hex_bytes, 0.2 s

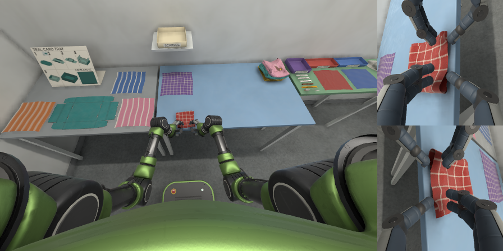R 24 841 450, -53 64 56, -2 -67 74, 20, tips 0 -19 146, 12 18 147, -12 18 147. L -53 837 442, 49 64 59, 2 67 -74, 20, tips 0 19 145, 12 -18 147, -12 -18 146. Base. Camera 1633, 0 88 48, 100 0 0

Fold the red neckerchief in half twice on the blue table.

8367F27B57D87EF7FDCE28007F080080081080080080C80082A80C7B1828801819CDD8008148008007F48008007F3800800800800
